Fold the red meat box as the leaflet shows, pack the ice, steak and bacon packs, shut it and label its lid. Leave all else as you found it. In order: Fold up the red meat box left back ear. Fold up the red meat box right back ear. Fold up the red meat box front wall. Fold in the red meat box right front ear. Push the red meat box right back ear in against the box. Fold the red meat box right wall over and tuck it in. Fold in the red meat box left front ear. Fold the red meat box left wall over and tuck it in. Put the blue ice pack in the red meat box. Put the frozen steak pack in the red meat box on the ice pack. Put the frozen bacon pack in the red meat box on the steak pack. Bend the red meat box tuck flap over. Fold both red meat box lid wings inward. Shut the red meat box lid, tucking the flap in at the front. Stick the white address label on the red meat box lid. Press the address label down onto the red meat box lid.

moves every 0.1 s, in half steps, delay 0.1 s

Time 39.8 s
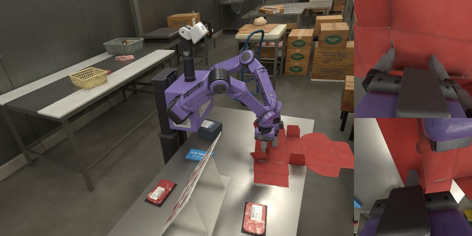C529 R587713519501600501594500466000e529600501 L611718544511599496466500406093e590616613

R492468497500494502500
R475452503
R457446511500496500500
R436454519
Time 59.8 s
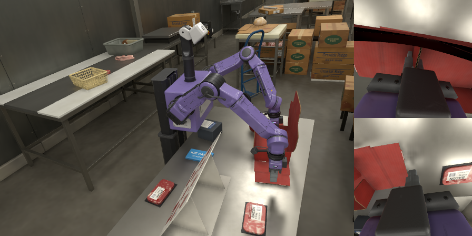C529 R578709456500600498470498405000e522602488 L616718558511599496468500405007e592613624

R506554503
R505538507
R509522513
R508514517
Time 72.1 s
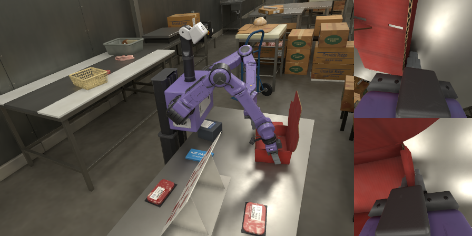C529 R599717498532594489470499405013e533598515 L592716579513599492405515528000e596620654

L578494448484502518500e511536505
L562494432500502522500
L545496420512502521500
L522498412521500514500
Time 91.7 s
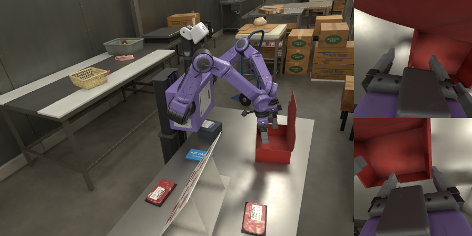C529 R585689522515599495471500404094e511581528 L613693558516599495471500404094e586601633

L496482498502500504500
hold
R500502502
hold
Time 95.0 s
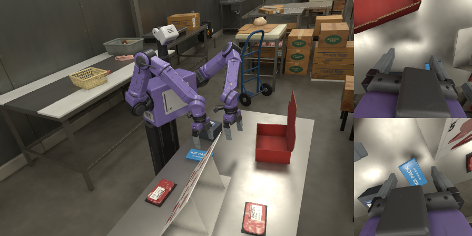C529 R510689514511599489429500429094e448580551 L551689527510599490429500429094e563600607

hold
hold
hold
R496502496 L494502499 B500500500
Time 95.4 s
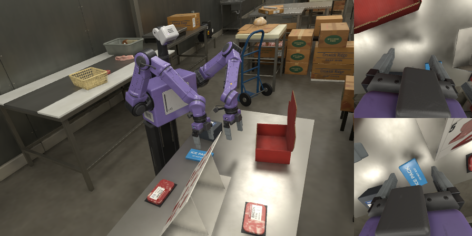C529 R510689515511599489429500429094e448580551 L550689528510599490429500430094e563600607

R469504474 L462506496502492502500
R435508451 L422512494504486504500
R409510428 L390518490505480507500
R396514418 L375522488507476509500e444494446
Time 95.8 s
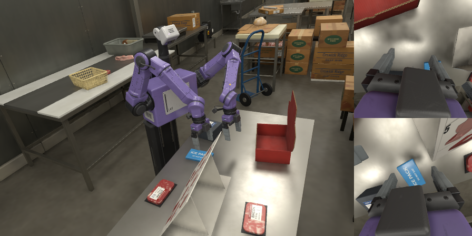C529 R505689511511599489429500429094e444579548 L544690527509599491432499427094e558598603

R392514416 L373524488507476509500e442498445
R394516418 L372524490505474509500e440502445
R396514418 L372522492505476509500
R394514416 L370522492505476509500
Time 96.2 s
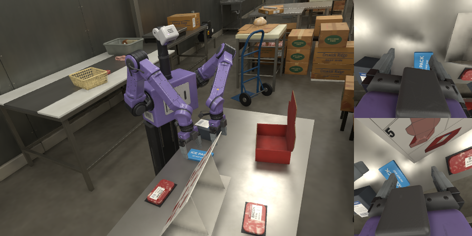C529 R489691498511599489429500429094e434579540 L525694525505600496442500418094e548598595

R392514416 L370522490507476509500
R392514416 L376522491507478509500
R392514416 L410516492505484509500e455514467
R394514416 L448510496e478510481
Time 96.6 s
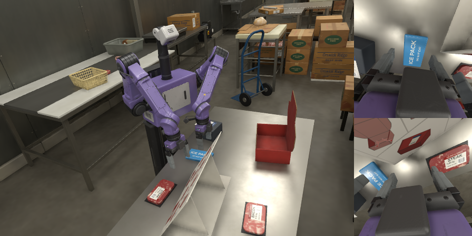C529 R472694485511599490429500429094e424580533 L505697524502600500453501412094e537599587

R394514416 Le497506494
R400514421
R426510442
R456506465
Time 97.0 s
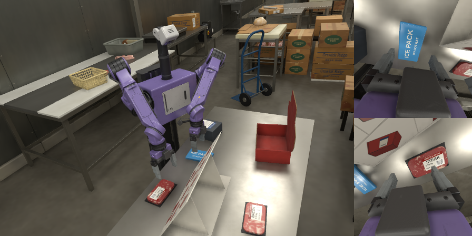C529 R456696472511599489429500429094e415583527 L501698524500600500455500410094e537600586

hold
hold
hold
hold
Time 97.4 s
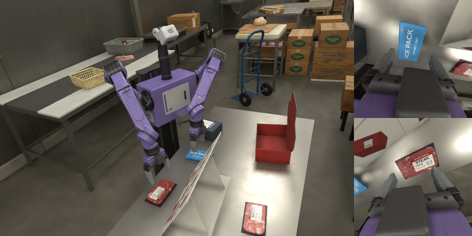C529 R452696469511599489429500429094e414584526 L501698524500600500455500411094e537600586

hold
hold
hold
R502498498
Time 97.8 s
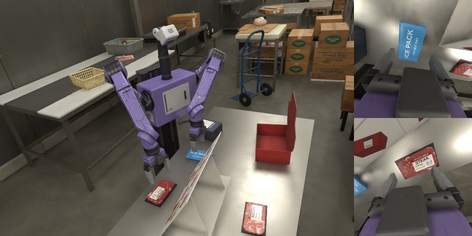C529 R452696469511599489429500429094e414584526 L501698524500600500455500411094e537600586

hold
hold
R500500500
hold
hold
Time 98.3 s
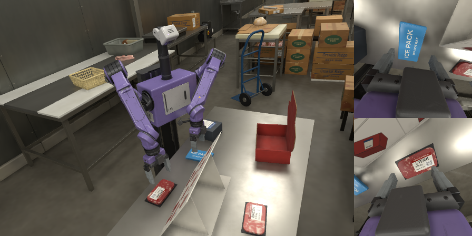C529 R452696469511599489429500429094e414584526 L501698524500600500455500411094e537600586

L503526508
L504552515
L506574519e500522482
L502578514e499528476
L503576508e497532474
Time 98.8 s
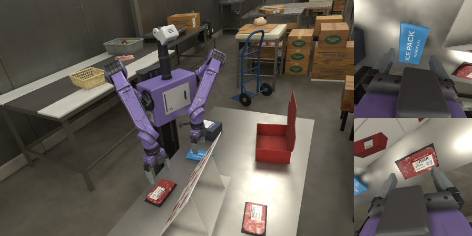C529 R452696469511599489429500429094e414584526 L501704525500600500455500411094e537602585

L500570504e493530475
L500558502e492526479
L500542500e494520483
L502524500e497512490
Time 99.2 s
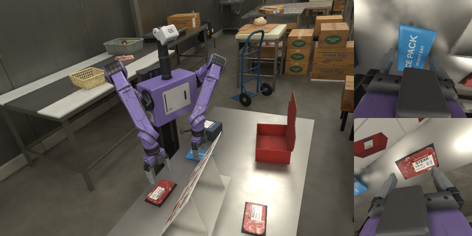C529 R452696469511599489429500429094e414584526 L501716526499600501455500411094e536607580

L500512500e498506496
Le498502498
hold
L500500500
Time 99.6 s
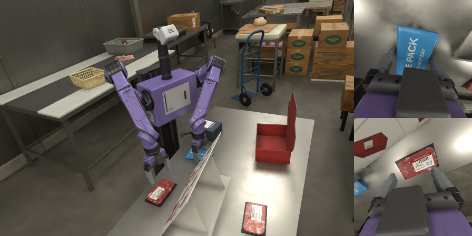C529 R452696469511599489429500429094e414584526 L501718526500600500455500411094e535608580

hold
L500500500498500500495
hold
L500500500500500500495
hold
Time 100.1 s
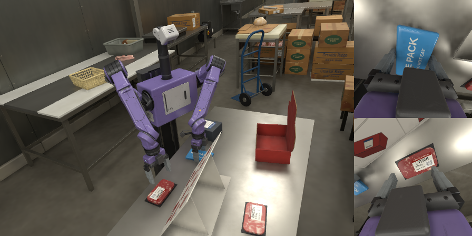C529 R452696469511599489429500429094e414584526 L501718526500600500455500411085e535608580

L500500500500500500495
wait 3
L500496500
L500478500
L500454500
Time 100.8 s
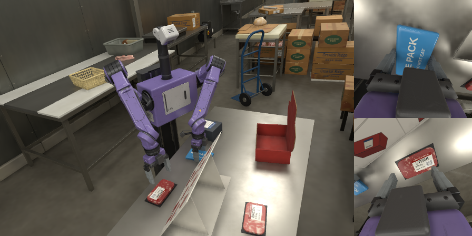C529 R452696469511599489429500429094e414584526 L501718526500600500455500411085e535607580

L500422500e513464532
L500396502e516456540
L504380502502498500500e519452548
L512376501502494500500e517450550
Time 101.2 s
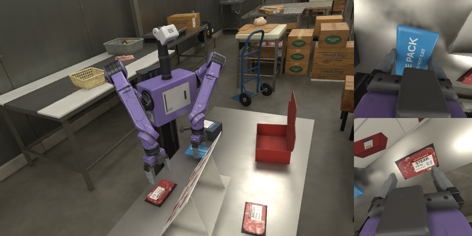C529 R452696469511599489429500429094e414584526 L501709526500600499455499411085e536603584

L546396503502476500500e524456553
L584422503500458500500e532464554
L620454505500440500500e539474550
L640478507500432500500e541482547
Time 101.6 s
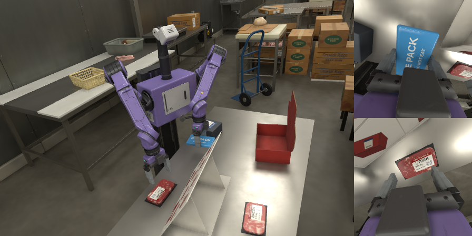C529 R452696469511599489429500429094e414584526 L509691526500600500467500405085e542595594

L650492508500426500500e540490539
L654498507500426498500e539494534
L654500507500424498500e535498528
L654500507500424498500e534504524
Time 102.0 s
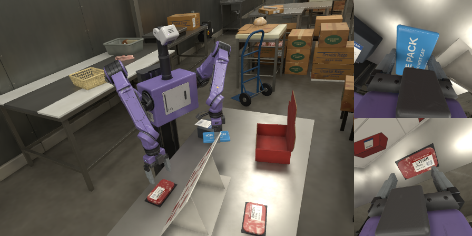C529 R452696469511599489429500429094e414584526 L532690527499600500506500400085e548594600

L654500509500424500500
L654500509500424500500
L654500509500424500500
L654500507500424498500
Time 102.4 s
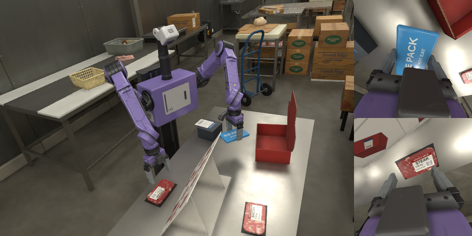C529 R452696469511599489429500429094e414584526 L555690528499600500545500411085e553595602

L654500507500424498500e532526498
L654500507500426498500e535532494
L654500507500426498500e537540490
L650504508500426498500e536546484
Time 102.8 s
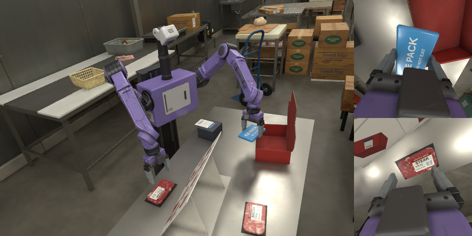C529 R452696469511599489429500429094e414584526 L579690529499600500577501436085e558600601

L630520506500436498500
L604544505500448498500
L564568503498468498500
L534582502
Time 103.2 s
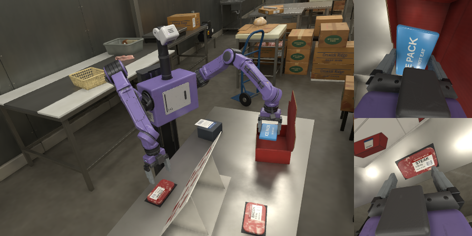C529 R452696469511599489429500429094e414584526 L599694530500600500594501466085e563608598

L510590499
L500590500
L498584500500500500500
L498572500
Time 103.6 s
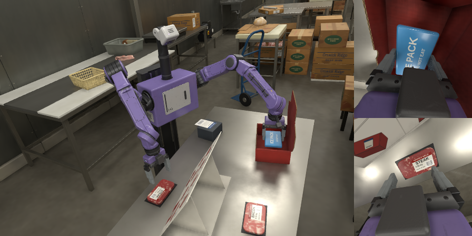C529 R452696469511599489429500429094e414584526 L602708530500600500595500470085e565615594

L500554500
L498538500
L500520500
hold
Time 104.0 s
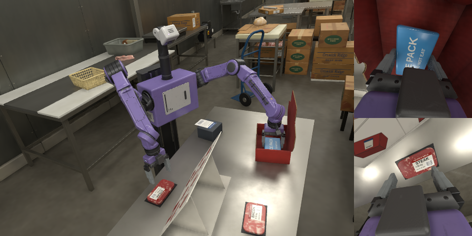C529 R452696469511599489429500429094e414584526 L602717530500600500595500470085e566619592

L500502500
hold
hold
hold
hold
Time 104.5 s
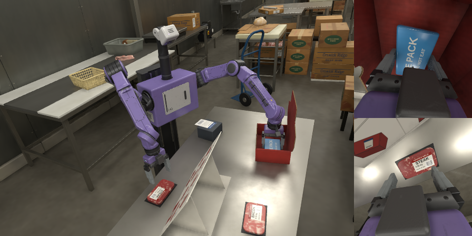C529 R452696469511599489429500429094e414584526 L602717530500600500595500470085e566619592

hold
hold
L500496502
hold
hold
L500498500
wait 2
L498498500
R498500502502514500500 L498498500500500500510
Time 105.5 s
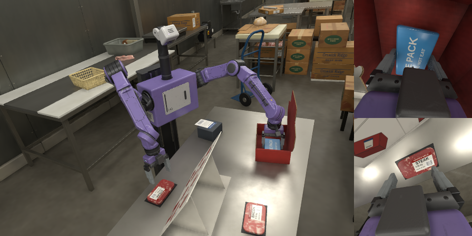C529 R452696469511599489429500429094e414584526 L602717530500600500595500470085e566619592

R496502504506540501500
R494502503508566501500 L500484500e503494508
R494502503510584501500 L500462500e502482514
R495502506512590503500 L502434500
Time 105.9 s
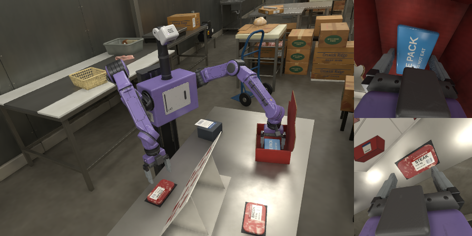C529 R452697469508599490416501446094e420583528 L602716530500600500595500470094e566618593

R493502507512592503500 L500412502
R493504507512590503500 L498398504
R493504505512590501500 L496394504
R495504506512590501500 L481398512
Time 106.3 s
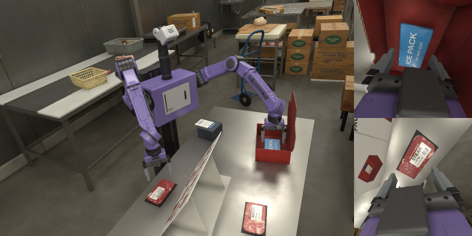C529 R451697470502600494400502492094e430583529 L602703530500600500595500470094e564611597

R495502506512592501500 L457412527
R495502506510576501500 L448436535
R498500504506550501500 L459462530
R498500504
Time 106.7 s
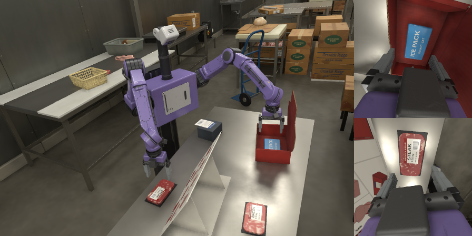C529 R450698471500600499407501537094e437584530 L596690534500600500595499470094e560600602

hold
hold
hold
hold
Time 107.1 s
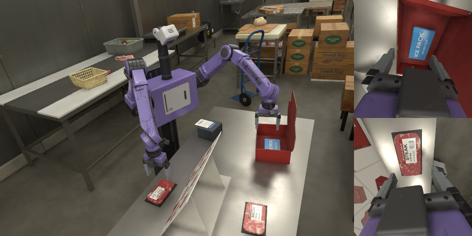C529 R450698471500600500410500543094e437584530 L595689535500600500595500470094e559599603

R499524488500508500496
R501550476500516500500
R501572470500518500500
R501580476500514500500
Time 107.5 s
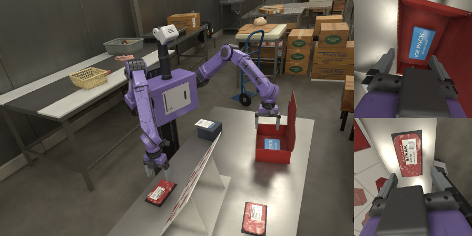C529 R450700470500600500411500546090e438586528 L595689535500600500595500470094e559600603

R502576486
R500570496
R500556498
R500544500
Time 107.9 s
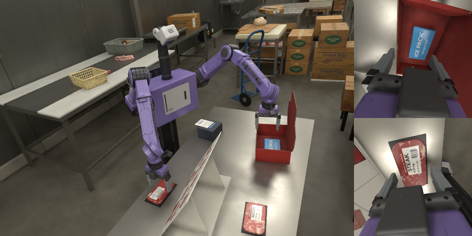C529 R450713467500600500414500551090e441594518 L595689535500600500595500470094e559600603

R500528500
hold
hold
hold
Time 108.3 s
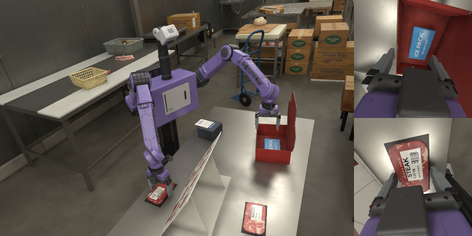C529 R450718467500600500414500551090e441595516 L595689535500600500595500470094e559600603

hold
R500500500500500500495
hold
R500500500500500500495
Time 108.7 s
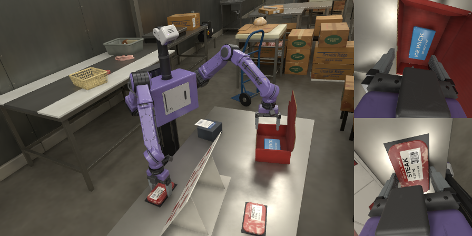C529 R450718467500600500414500551085e442595516 L595689535500600500595500470094e559600603

hold
R500500500500500500495
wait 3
R500490500
R500476500
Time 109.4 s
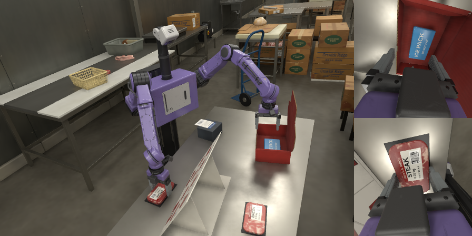C529 R450718467500600500414500551080e442596516 L595689535500600500595500470094e559600603

R500450500
R500422500
R500400502
R500390500
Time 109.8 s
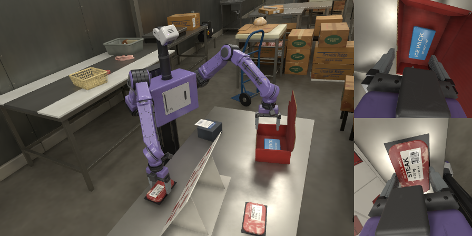C529 R450713467500600500414500551080e441592519 L595689535500600500595500470094e559600603

R498388500
R500388500
R500406500
R500438500
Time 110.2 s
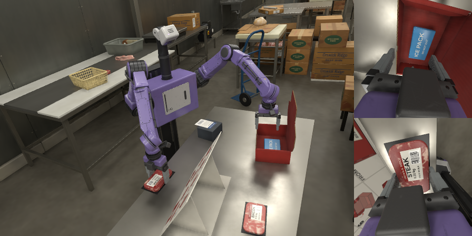C529 R450694467500600500414500551080e437584531 L595689535500600500595500470094e559600603

hold
R500490500
hold
hold
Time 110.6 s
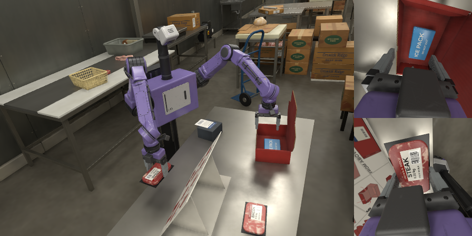C529 R450688467500600500414500551080e437583533 L595689535500600500595500470094e559600603

hold
R529464513 L472498533
R557432526 L444500568e465442544
R584402537 L421498600e452424567
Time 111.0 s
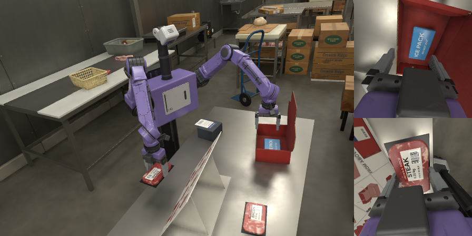C529 R452686467500600500414500551080e438582535 L593689536500600500595500470094e558596605

R596388547 L418498610e450426573
R597386547 L437498584
R600388543 L463500548
R600390541
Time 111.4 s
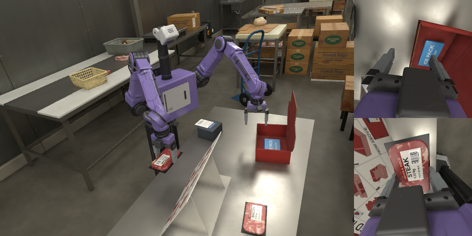C529 R466670474500600499414500551080e441579547 L582688551501600499595499470094e551587615

R600390539
R600388543
R598386545 L500500502
R598386545
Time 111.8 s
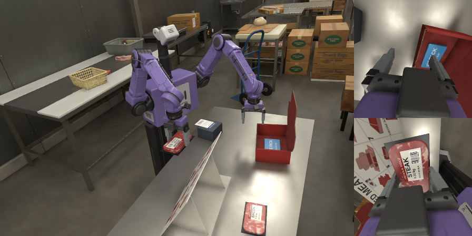C529 R481653480500600500414500551080e444578553 L581689552500600500595500470094e551587615

R594392540e510504501
R569422530e505504492
R540454516e499502490
hold
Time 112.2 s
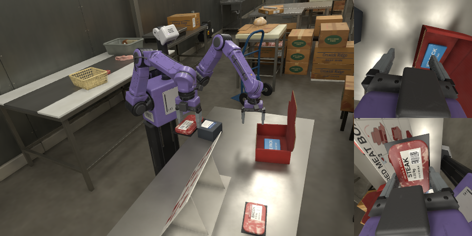C529 R495638486500600500414500551080e445579553 L581689552500600500595500470094e551587615

hold
hold
hold
B500500501
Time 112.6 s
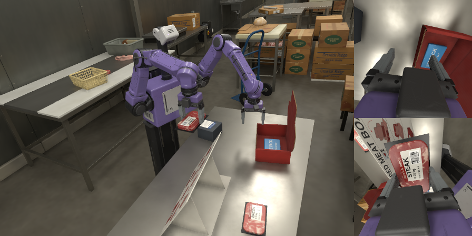C529 R496636486500600500414500551080e445579553 L581689552500600500595500470094e551587615

B504500507
B510500520
R502500500 L502500500 B519501537
R508502499 L506502501 B526501551
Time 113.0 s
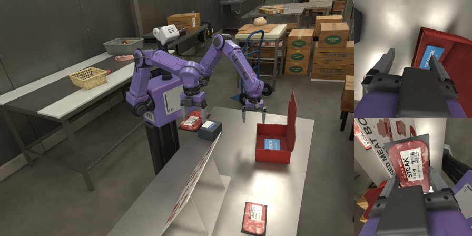C529 R500636486501600500412501548080e447579552 L583688555500600500596500473094e552587616

B532502562
R508500501 B536502570
B539503578
R502496504 L500500504 B541503580
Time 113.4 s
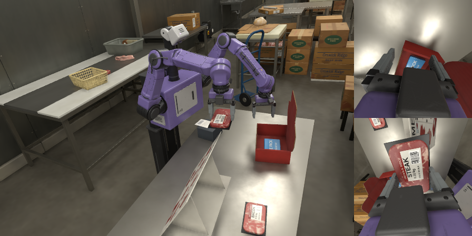C529 R532637486500600500405500532080e465579542 L602689568500600500600500490094e558587623

B541503580
B539503575
B535502569
B530502559
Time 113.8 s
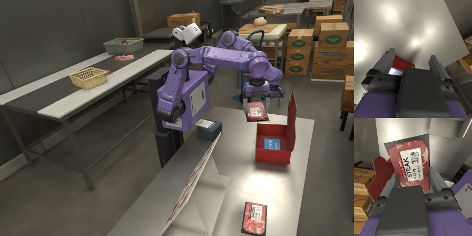C529 R570637494500600500401500511080e493579534 L620689590500600500599500512094e565587633

R494496499 B524501546
L496496498 B516501532
R494498497 B508501516
R492498497 L496498496
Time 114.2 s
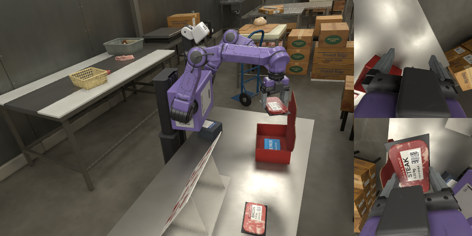C529 R590637502500600500400500499080e511579532 L628689603500600500597500524094e569587641

hold
L496498498
hold
hold
